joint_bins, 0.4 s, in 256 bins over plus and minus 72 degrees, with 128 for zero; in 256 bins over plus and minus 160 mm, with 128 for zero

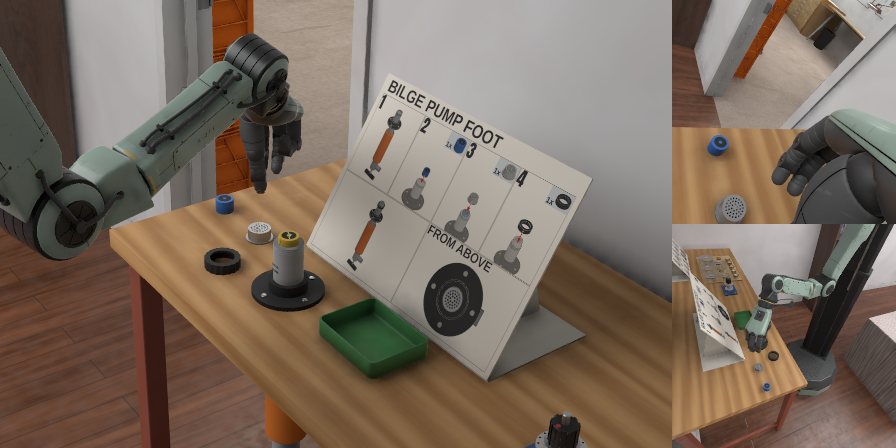R joints 23 17 95 20 -77 -31, 655 -148 138, 5 0 -100, 98 17 4, 41, tips 20 27 149, 31 87 150, 8 87 149, -13 48 80. Torso joints 779. Base. Camera -750 -735 918, 82 28 -50, 33 -94 3

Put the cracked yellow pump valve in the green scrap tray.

146 120 140 137 118 114 84 128 125 128 129 129 128 127 129 129 128 128 129 128 128 128 128
